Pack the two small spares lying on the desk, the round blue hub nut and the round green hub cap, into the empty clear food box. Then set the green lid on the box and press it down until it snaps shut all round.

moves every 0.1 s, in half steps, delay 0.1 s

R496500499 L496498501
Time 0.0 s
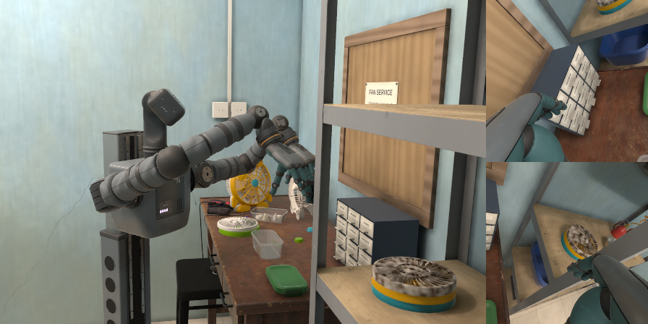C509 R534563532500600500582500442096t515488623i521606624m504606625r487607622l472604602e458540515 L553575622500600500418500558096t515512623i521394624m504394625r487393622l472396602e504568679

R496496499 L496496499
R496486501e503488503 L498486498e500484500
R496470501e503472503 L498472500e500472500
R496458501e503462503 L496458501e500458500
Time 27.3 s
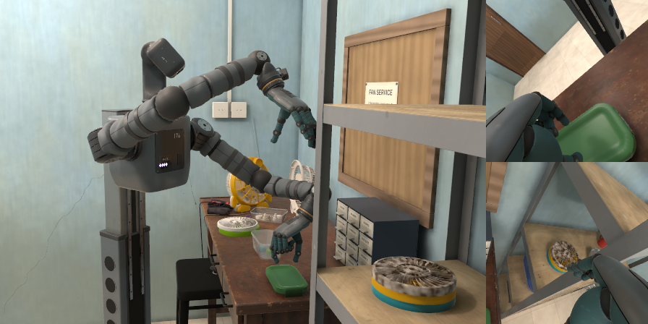C509 R534528531500600500582500442096t515488623i521606624m504606625r487607622l472604602e458505515 L535622567501600490598500519027t515482624i515424625m506457574r490459566l478461559e517574623

hold
hold
hold
hold
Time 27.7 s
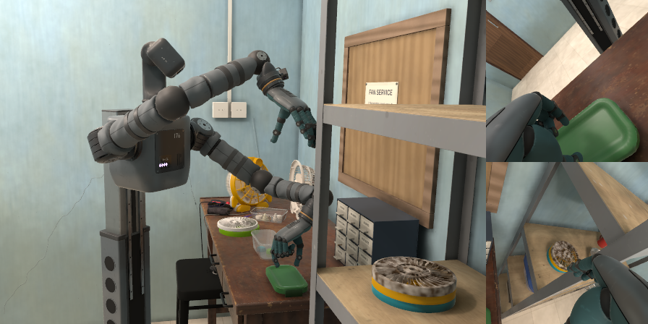C509 R534528532500600500582500442096t515488623i521606624m504606625r487607622l472604602e458505515 L535624566501600490599500517027t515482624i515424625m506457574r490459566l478461559e517573619

Lt500506501i500492500m500499505r500500501
Lt499524500i501478498m499488524r499499515l501501507
Lt499540493i502462491m498454540r496477541l499495528
Lt501545482i505460485m498423529r494436545l495461545
Lt500531483i503473487m499426508r496413521l489422523
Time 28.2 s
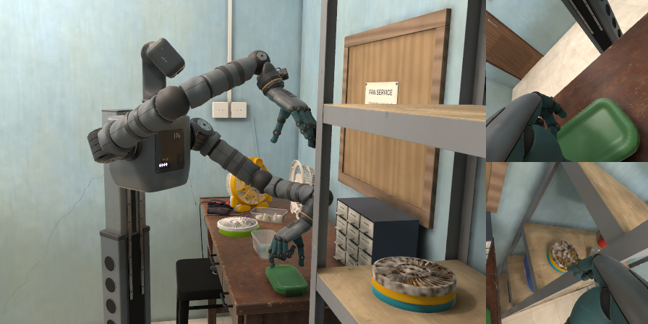C509 R534528532500600500582500442096t515488623i521606624m504606625r487607622l472604602e458505515 L535624566501600490599500517067t514504624i516401623m505444600r489458585l481462569e517573619

Li504483489r499433498l491424499
Lt500508493r503468489l499451479
Lm500496498r503491494l502487489
L496500501t501497503i501503503m500502503r502502503l503505504
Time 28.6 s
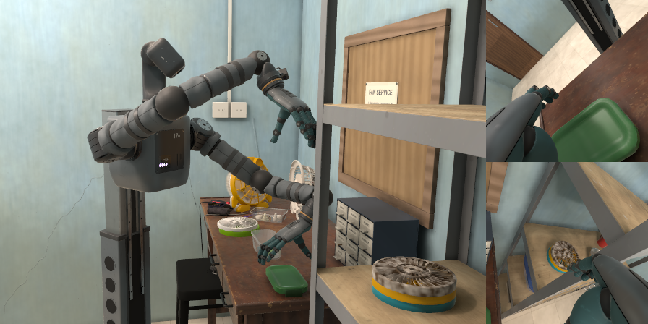C509 R534528532500600500582500442096t515488623i521606624m504606625r487607622l472604602e458505515 L535624566501600490599500517096t514536608i520371608m504371609r486372607l468381590e517573620

L496512499t500489509i500509508m500508507r500510508l503511510
L496524499t500488510i500512510m500512510r500512510l501506506
L496530501t500489507i500513509m500512509r500513509l500505503
L496530501t500493504i500512508m500512508r500507505
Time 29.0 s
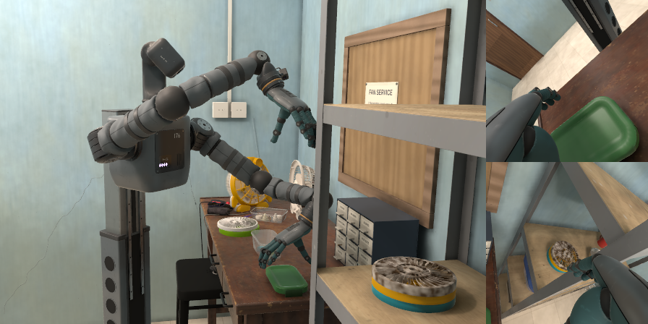C509 R534528532500600500582500442096t515488623i521606624m504606625r487607622l472604602e458505515 L535627566501600490598500517096t515528614i521378614m504377615r487379613l472389598e516574619

L496528501t500495502i500506504m500505504r500506503
L496524501t500496502i500504502m500504502r500503502
L496520501i500502501
L496514501t500502498i500504501m500504501
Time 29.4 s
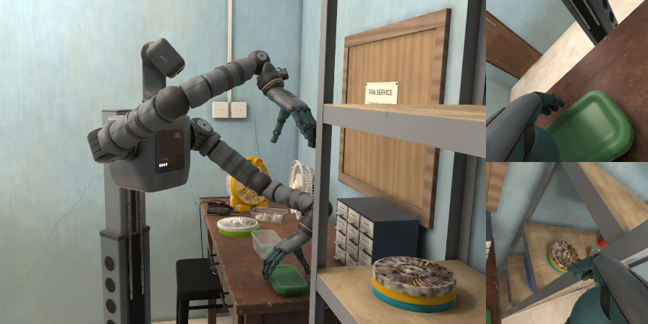C509 R534528532500600500582500442096t515488623i521606624m504606625r487607622l472604602e458505515 L535633566501600490598500517096t515519619i521389621m504387622r488388618l472392599e515575617

L496506501t500506497i500501500m500501501
Lt500499501i500499500m500499500
Lt500493503i500501501m500500499
Lt500487505i500505502m500502500
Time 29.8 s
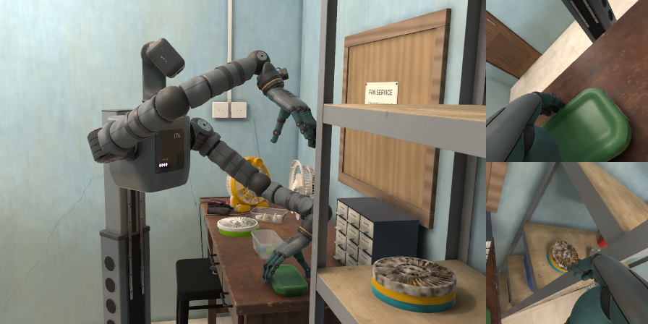C509 R534528532500600500582500442096t515488623i521606624m504606625r487607622l472604602e458505515 L535635566501600490599500517096t515522618i521391622m504390623r488388619l472392599e515575616

Lt500498501i500499500m500500501
Li500497499m500499501
Lm500499500
L496496501
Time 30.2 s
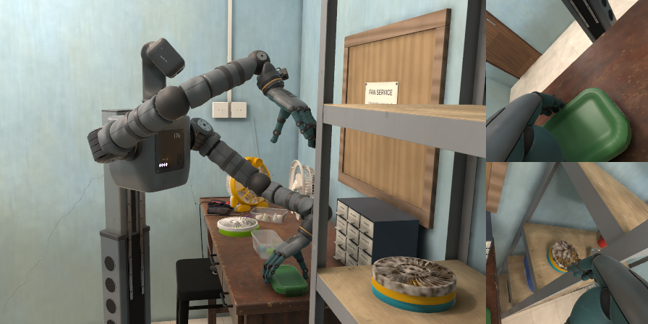C509 R534528532500600500582500442096t515488623i521606624m504606625r487607622l472604602e458505515 L535635566501600490599500517096t515514622i521391623m504390623r488388619l472392599e515575616

hold
hold
hold
Lt500495502i500507503m500506502r500506502l500505504
Lt500489503i500512503m500511502r500512502l500509506
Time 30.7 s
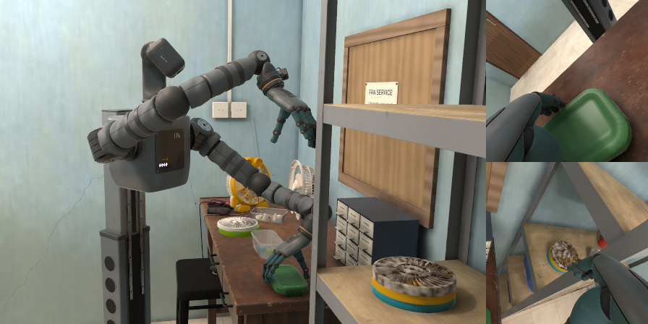C509 R534528532500600500582500442096t515488623i521606624m504606625r487607622l472604602e458505515 L535635566501600490599500517096t515516621i521390622m504389623r488388619l472392599e515575617

Lt500492502i500507502m500507501r500508502l500506504
Lt500497501i500502501m500500501
Lt500493503i500503502m500499501r500502500l500501501
Lt500488504i500508503m500501501
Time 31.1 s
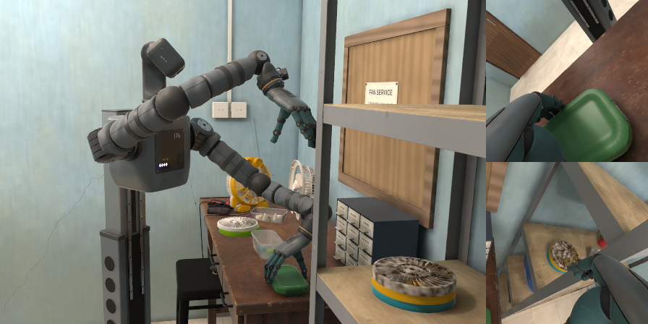C509 R534528532500600500582500442096t515488623i521606624m504606625r487607622l472604602e458505515 L535635566501600490599500517096t515510623i521396625m504396625r488397621l472399604e515575617

hold
Lt501486503m500502500r500503501
L496492501t501484503i500511502m500504500l500503501
L495474503
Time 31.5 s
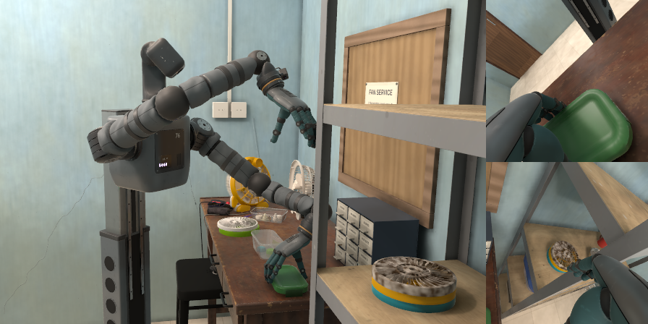C509 R534528532500600500582500442096t515488623i521606624m504606625r487607622l472604602e458505515 L535635566502600490599500517096t515509624i521396625m504398626r488399621l472400605e515575617

L494454518t500486503
L490440539
L487442562e512486575
L483452581t499485503i499507502e512474596
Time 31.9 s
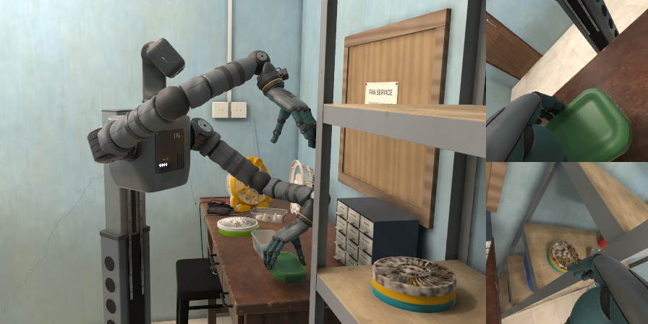C509 R534528532500600500582500442096t515488623i521606624m504606625r487607622l472604602e458505515 L534624572502599490599500517096t515509624i521399625m504399625r488399622l472403606e516575624

L481462594502498500500e503472600
L480468598e492474596
L480474596500498502500e483472592
L480482598t499486503i500510503
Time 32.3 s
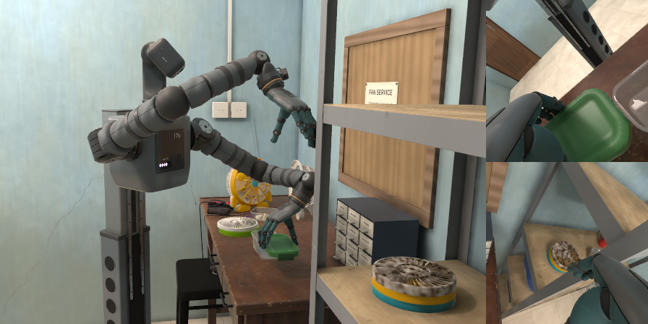C509 R534528532500600500582500442096t515488623i521606624m504606625r487607622l472604602e458505515 L530616593503600491598499518096t515509624i520397625m504398625r488399622l472403606e516569647

L478490601
L479500603
L482506598500498500500
L482508590
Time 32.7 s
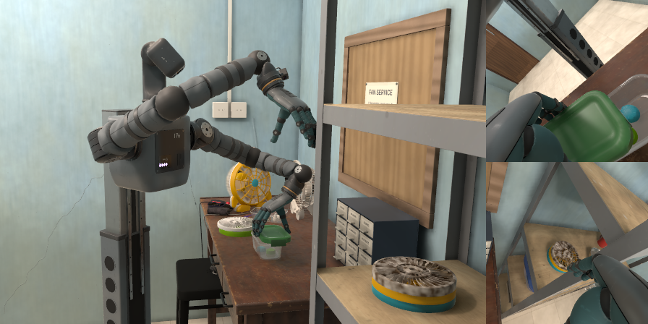C509 R534528532500600500582500442096t515488623i521606624m504606625r487607622l472604602e458505515 L526615615502600490598500519096t514510624i521398625m504399626r488399622l472403606e510560667

L484506577
L488504558
L491502535
L495500513
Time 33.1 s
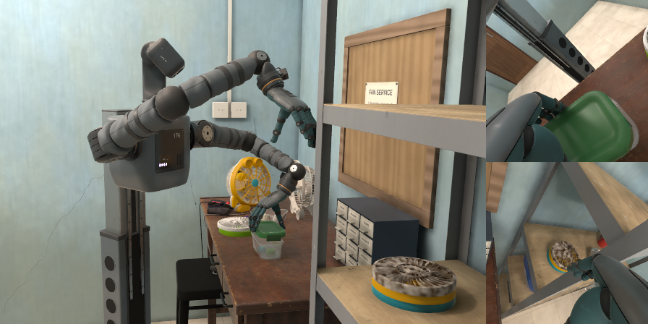C509 R534528532500600500582500442096t515488623i521606624m504606625r487607622l472604602e458505515 L524617630502599490598500520096t514510624i521398625m504399626r488399622l472403606e505546677

hold
hold
L500500508494500511500t501485503i500509502m500502500r500502500
L501502514488502521500
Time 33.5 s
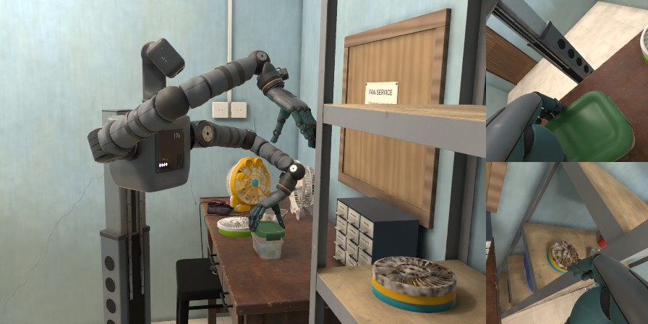C509 R534528532500600500582500442096t515488623i521606624m504606625r487607622l472604602e458505515 L524617631501599490598501519096t514510624i521398625m504399626r488399622l472403606e505544678

L500508508489502517500
L498514500
L496514499
L496510499
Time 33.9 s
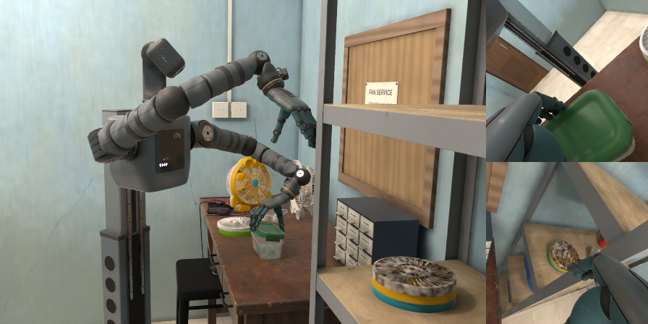C509 R534528532500600500582500442096t515488623i521606624m504606625r487607622l472604602e458505515 L524619633491598484598512518096t515509624i521398625m504399625r488399621l472403606e505550676

L497506495
L500504490
L500502492506500501500
L497504497511500502500
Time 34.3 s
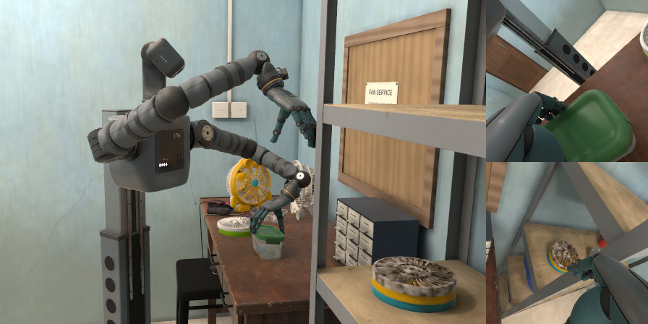C509 R534528532500600500582500442096t515488623i521606624m504606625r487607622l472604602e458505515 L524621631491598485598512518096t515509624i521398625m504399625r488399621l472403606e505552675

L495504497511500502500
L495502495511500502500
L491500496
L487500499502500498500
